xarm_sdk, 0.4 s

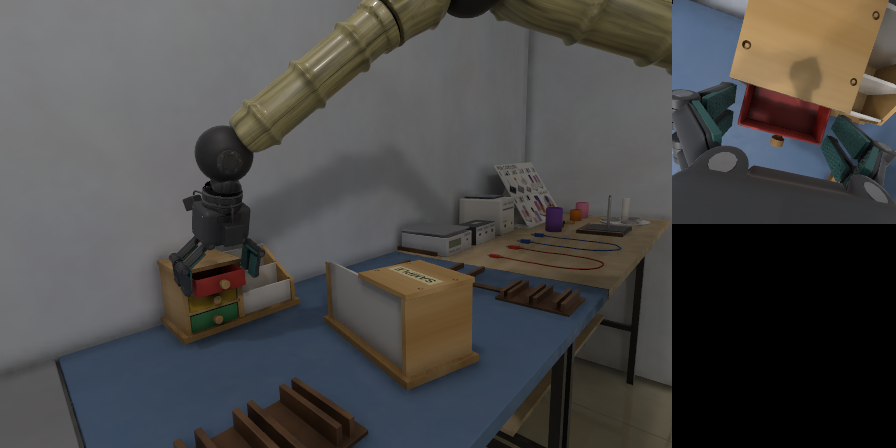R 967 25 112, 30 -16 -94, -47 -88 0, 112. Base. Camera 542 537 306, 35 -92 -16, -94 -34 -5
arm.set_servo_cartesian([966.7, 24.6, 112.3, 179.8, -19.7, -27.8])
arm.set_gripper_position(850)
base.move(0.0, 0.0, 0.0)

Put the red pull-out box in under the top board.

arm.set_servo_cartesian([929.2, 45.8, 117.2, 179.7, -28.3, -27.6])
